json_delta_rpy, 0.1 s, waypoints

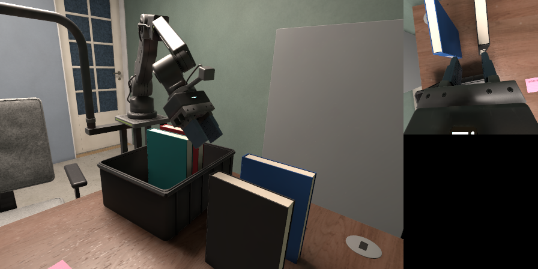R 612 -201 273, 68 7 -73, 10 -99 0, 42. Camera 945 -549 425, -68 68 -29, 70 71 3

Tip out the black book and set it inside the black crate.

{"arm": {"position": {"x": 70.0, "y": -16.9, "z": -7.1}, "rotation": {"roll": -0.4, "pitch": 1.0, "yaw": 1.5}}}
